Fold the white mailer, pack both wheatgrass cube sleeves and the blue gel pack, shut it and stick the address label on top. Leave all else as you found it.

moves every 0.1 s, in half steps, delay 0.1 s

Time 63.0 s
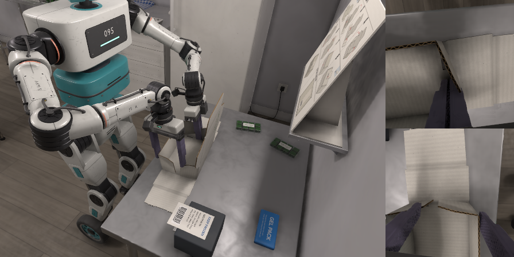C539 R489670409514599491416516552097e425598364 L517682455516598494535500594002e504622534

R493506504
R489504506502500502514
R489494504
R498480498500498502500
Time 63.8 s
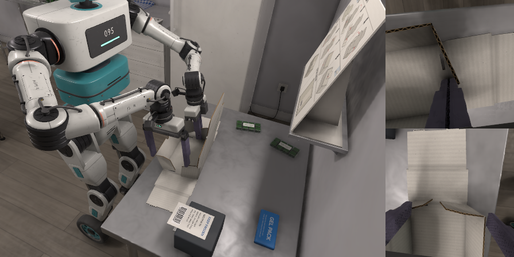C539 R490668408513599493411514544128e424597363 L517682455516598494535500594002e504622534

R500514502503498505500
R498512500503500505500
R498514500 L500502498
hold
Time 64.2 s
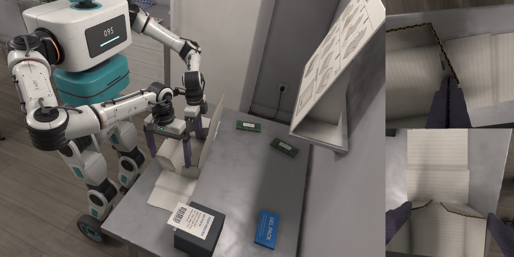C539 R490669408512599495411513544128e424597363 L517682455517598494534500594002e504622534

hold
hold
L500504498500498500500
R498510500 L500508498500494500500
R498500500 L500516498
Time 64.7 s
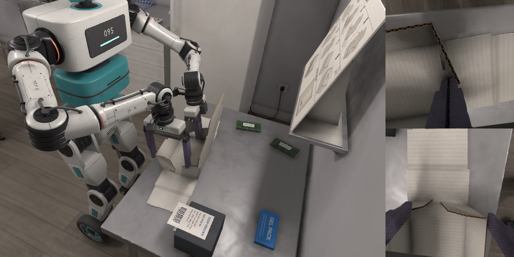C539 R490669408512599495411513544127e424597363 L517682455517598494533500594002e504622533

R500490500501498506500 L500524500
R509492496500496502500 L500526502
R515500495497496496500
R513508495500496498500
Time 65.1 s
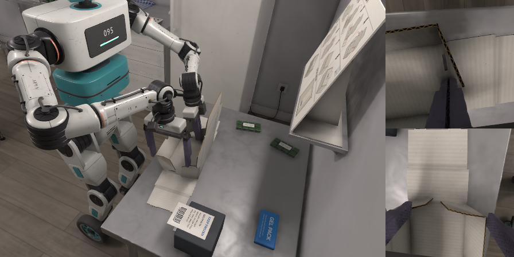C539 R490667407512599495410513542128e425597364 L517683454519598494532500595002e504623533

R506514499501498504500
R504516497501500504500
R502516498503500504500 L501522504502500508540
R502516498 L501510504502500508540
